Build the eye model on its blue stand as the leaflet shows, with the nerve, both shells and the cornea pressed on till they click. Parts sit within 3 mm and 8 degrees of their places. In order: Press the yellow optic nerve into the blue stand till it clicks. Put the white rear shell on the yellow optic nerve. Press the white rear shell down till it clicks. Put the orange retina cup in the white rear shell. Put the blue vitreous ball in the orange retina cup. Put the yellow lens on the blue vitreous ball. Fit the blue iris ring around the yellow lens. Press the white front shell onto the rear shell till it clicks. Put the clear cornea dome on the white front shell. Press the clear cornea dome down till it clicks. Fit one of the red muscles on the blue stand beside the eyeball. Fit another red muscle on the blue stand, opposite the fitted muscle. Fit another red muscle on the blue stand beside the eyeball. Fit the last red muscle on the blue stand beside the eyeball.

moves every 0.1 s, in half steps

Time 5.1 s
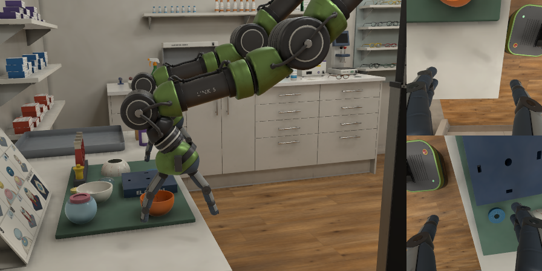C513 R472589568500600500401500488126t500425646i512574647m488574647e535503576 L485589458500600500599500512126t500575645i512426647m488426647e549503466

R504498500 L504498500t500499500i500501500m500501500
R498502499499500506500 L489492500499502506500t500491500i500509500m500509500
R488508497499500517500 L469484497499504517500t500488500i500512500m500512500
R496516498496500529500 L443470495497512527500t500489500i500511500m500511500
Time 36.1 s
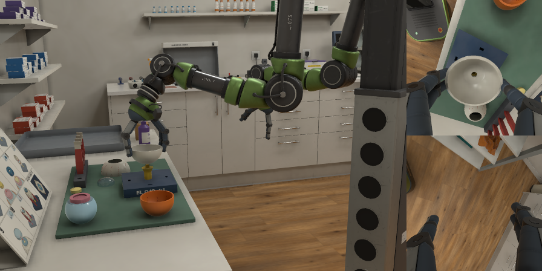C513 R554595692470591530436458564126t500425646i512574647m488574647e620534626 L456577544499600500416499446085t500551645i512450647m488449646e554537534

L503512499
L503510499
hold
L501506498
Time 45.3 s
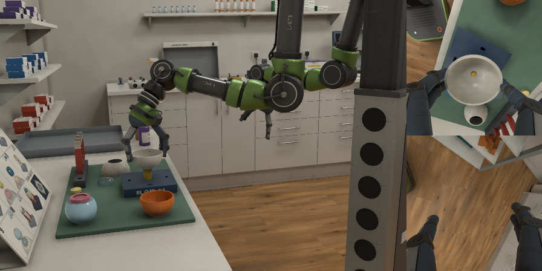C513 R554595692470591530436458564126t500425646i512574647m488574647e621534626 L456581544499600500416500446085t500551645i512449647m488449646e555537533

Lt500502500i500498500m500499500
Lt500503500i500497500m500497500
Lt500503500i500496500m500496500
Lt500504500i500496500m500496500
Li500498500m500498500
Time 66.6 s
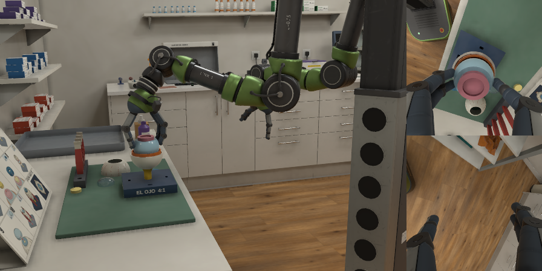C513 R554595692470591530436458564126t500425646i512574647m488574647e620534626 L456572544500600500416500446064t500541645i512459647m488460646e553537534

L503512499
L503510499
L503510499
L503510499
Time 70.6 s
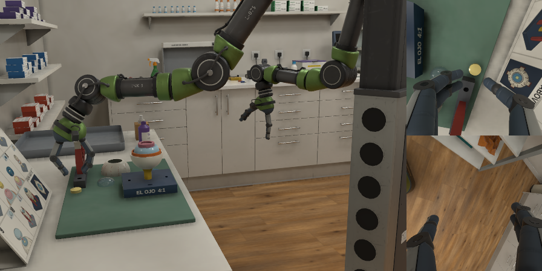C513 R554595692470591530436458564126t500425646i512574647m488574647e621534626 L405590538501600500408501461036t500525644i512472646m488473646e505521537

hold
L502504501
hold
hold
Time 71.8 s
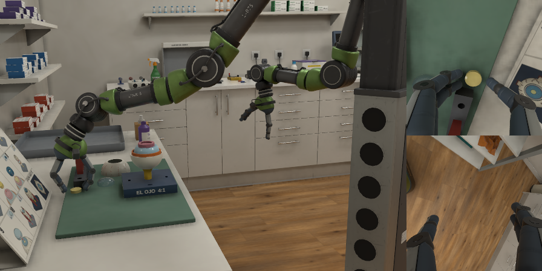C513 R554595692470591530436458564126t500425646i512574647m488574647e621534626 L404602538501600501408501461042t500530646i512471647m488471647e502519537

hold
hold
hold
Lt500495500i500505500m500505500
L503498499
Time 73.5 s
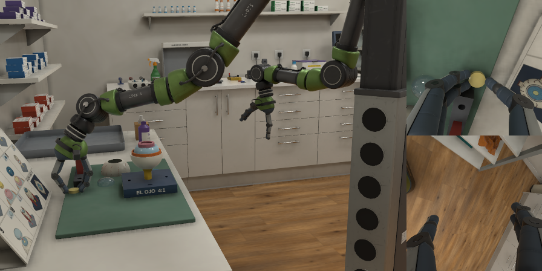C513 R554595692470591530436458564126t500425646i512574647m488574647e621534626 L404603538500600501408501461025t500528646i512485647m488487648e502519538

Lt500492498i500506498m500505497
Lt500491498m500506497
Lt500493498i500505498m500505498
Lt500495498
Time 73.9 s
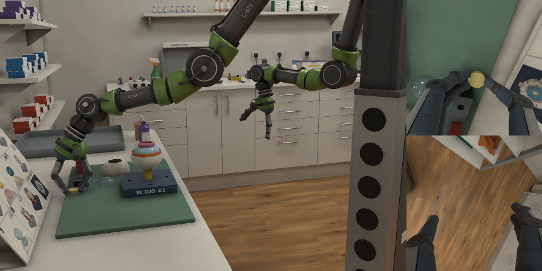C513 R554595692470591530436458564126t500425646i512574647m488574647e621534626 L404603538500600501408501461023t500527645i512486647m488487647e502519538

hold
hold
Lt500494499
hold
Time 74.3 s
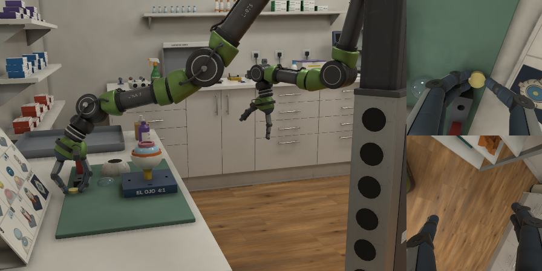C513 R554595692470591530436458564126t500425646i512574647m488574647e621534626 L404603538500600501408501461023t500527645i512486647m488487647e502519538

L503492499
L506466501500498500500
L513436501500496500500
L533404504500490500500
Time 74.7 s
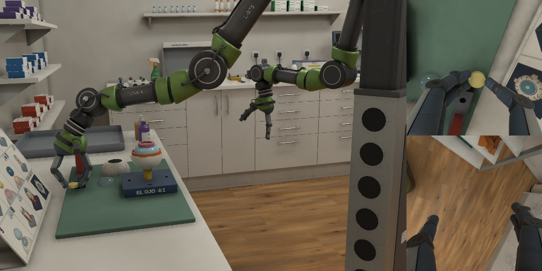C513 R554595692470591530436458564126t500425646i512574647m488574647e621534626 L404599538500600501408501460023t500527645i512486647m488487647e504520537

L556390507500482500500
L578386511500474500500t500493498
L595392513498466499500i500505498m500506498
L605402514498460499500
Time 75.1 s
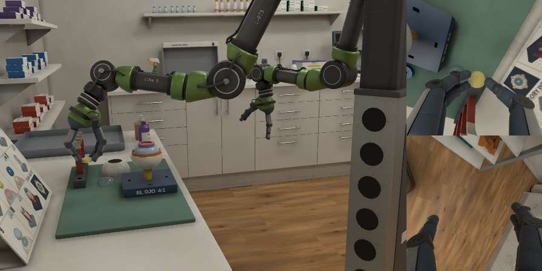C513 R554595692470591530436458564126t500425646i512574647m488574647e621534626 L417578540500600500416500446023t500527645i512486647m488487647e517527538

L614412515501458498500t500493499
L622426517501458498500
L630440518501460498500
L634456518499464497500
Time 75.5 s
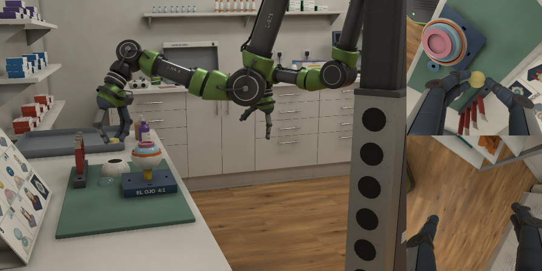C513 R554595692470591530436458564126t500425646i512574647m488574647e621534626 L437566543499600501431500428023t500527645i512486646m488487647e530533538

L632472517499470497500
L614494515499480497500
L589512511
L554516506
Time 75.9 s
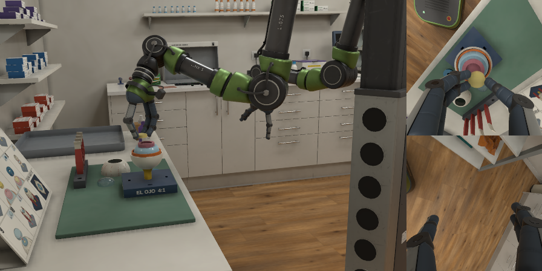C513 R554595692470591530436458564126t500425646i512574647m488574647e621534626 L456565545500600500439500421023t500527645i512486646m488487647e544536537

L525510502500498500500
hold
hold
L503500499501500498500
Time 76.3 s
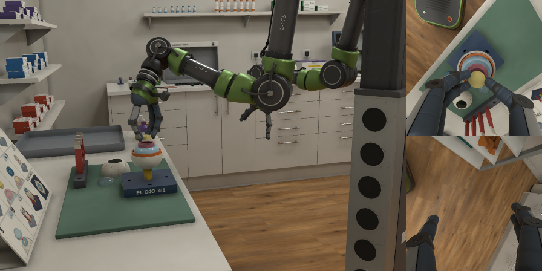C513 R554595692470591530436458564126t500425646i512574647m488574647e620534626 L457566546500600500440500420023t500527645i512486646m488487647e547536536

hold
hold
hold
L501500498
L501502498
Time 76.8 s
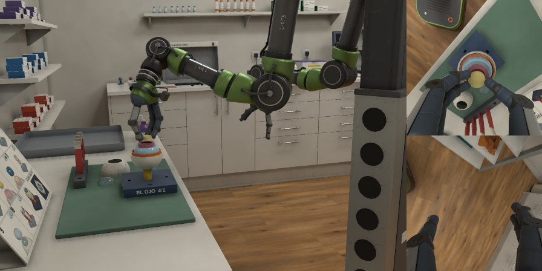C513 R554595692470591530436458564126t500425646i512574647m488574647e620534626 L457566546501600500439501420023t500527645i512486646m488487647e547536536

L501506498
L503510499
L503512499
L503510499
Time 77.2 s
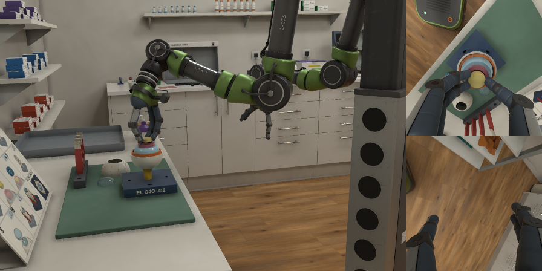C513 R554595692470591530436458564126t500425646i512574647m488574647e620534626 L457568546501600500440501420023t500527645i512486646m488487647e547536536

L503506499
L503504499
L503504499
L503508499
L503498499
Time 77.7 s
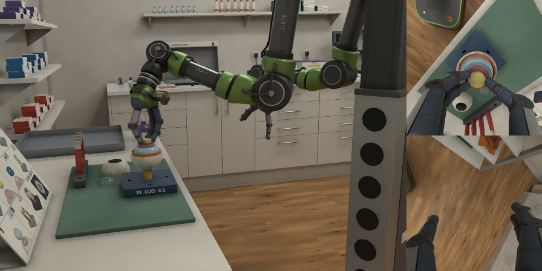C513 R554595692470591530436458564126t500425646i512574647m488574647e620534626 L457569546500600500439500420023t500527645i512486646m488487647e548536536

hold
hold
hold
hold
hold
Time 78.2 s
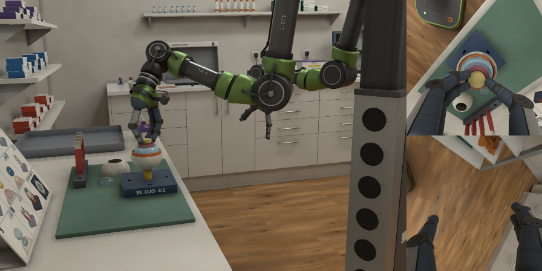C513 R554595692470591530436458564126t500425646i512574647m488574647e620534626 L457569546501600500439501420023t500527645i512486646m488487647e548536536

Lt500494499i500504499m500504499
Lt500498500i500502500m500502500
Lt500501500i500499500m500499500
Lt500502500i500498500m500498500
Lt500503500i500497500m500497500
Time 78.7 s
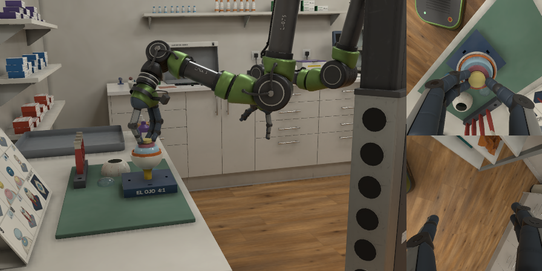C513 R554595692470591530436458564126t500425646i512574647m488574647e620534626 L457569546501600500440501420026t500529646i512485647m488486647e548536536

Lt500504500i500496500m500495500
Lt500510500i500484500m500480500
Lt500507500m500480499
Lt500502500m500485500
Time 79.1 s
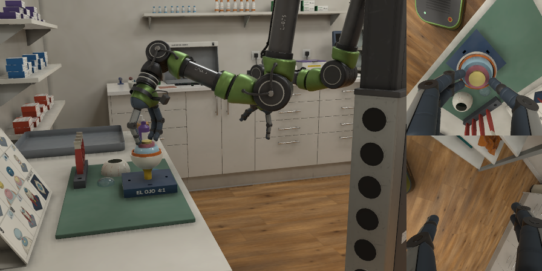C513 R554595692470591530436458564126t500425646i512574647m488574647e620534626 L457569546501600500440501420047t500536646i512473647m488472647e548536536

Lt500497500m500496500
hold
hold
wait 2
L497472501
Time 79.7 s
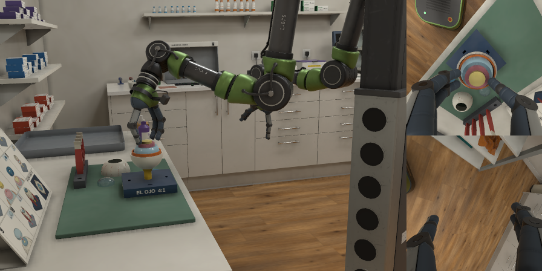C513 R554595692470591530436458564126t500425646i512574647m488574647e620534626 L457569546501600500440501420049t500534646i512468647m488468647e548536536

L491452509t500503500i500496500m500497500
L471460535500504500500
L456494564500508500500i500497500
L458536584500512500500
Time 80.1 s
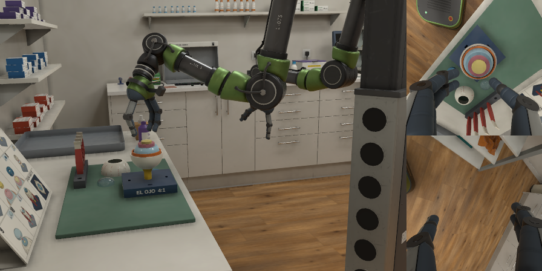C513 R554595692470591530436458564126t500425646i512574647m488574647e620534626 L453563550501600500438501421054t500536646i512465647m488465647e542535538

L471566590500514500500
L494586587502516501500
L512594582501518503500
L529596574501516503500
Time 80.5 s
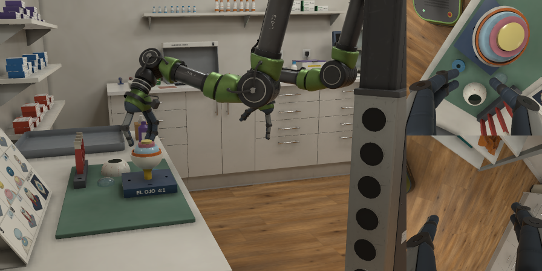C513 R554595692470591530436458564126t500425646i512574647m488574647e621534626 L450576565501600500431500427054t500536646i512465647m488465647e539535541

L537594565501512503500
L536584547502508501500
L528572530
L515546515
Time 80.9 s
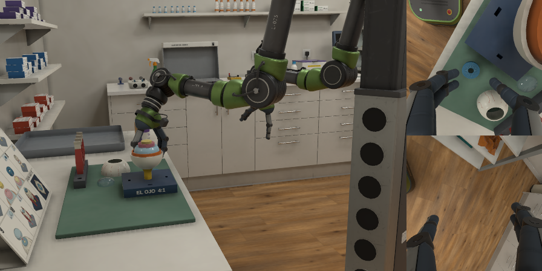C513 R554595692470591530436458564126t500425646i512574647m488574647e621534626 L456591575500600500427500431054t500536646i512465647m488465647e542535542

hold
hold
L503500499
hold
hold
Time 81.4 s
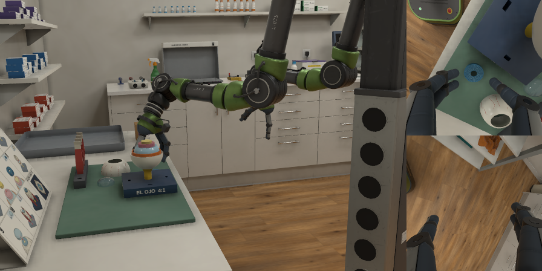C513 R554595692470591530436458564126t500425646i512574647m488574647e621534626 L456595576500600500427500432054t500536646i512465647m488465647e543535542

L501512498500502500500
L500524500
L500534500
L500534500
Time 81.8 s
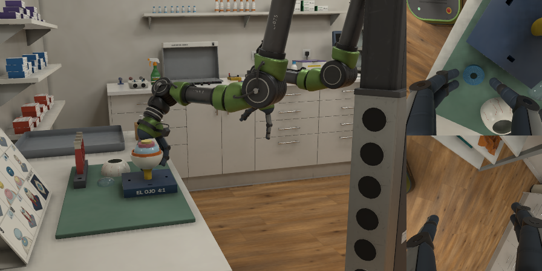C513 R554595692470591530436458564126t500425646i512574647m488574647e621534626 L456599576500600500427500432054t500536646i512465647m488465647e542535542

L501532498
L501524498
L501516498
L502510501
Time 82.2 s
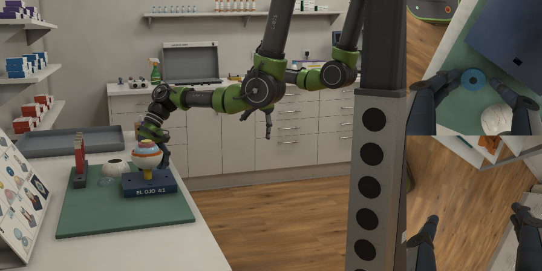C513 R554595692470591530436458564126t500425646i512574647m488574647e621534626 L456603576500600500426500432054t500536646i512465647m488465647e542535542

hold
hold
Lm500499500
hold
Li500499500
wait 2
L503500499t500500499
Lt500495500i500505500m500505500
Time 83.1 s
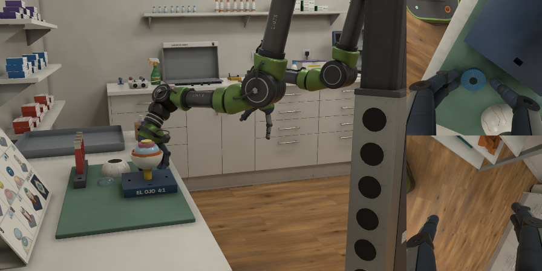C513 R554595692470591530436458564126t500425646i512574647m488574647e620534626 L456603576500600500426500432054t500536645i512465647m488465647e542535542

hold
L501498498t500495500i500505500m500505500
Lt500495500i500505500m500505500
Lt500495500i500505500m500505500
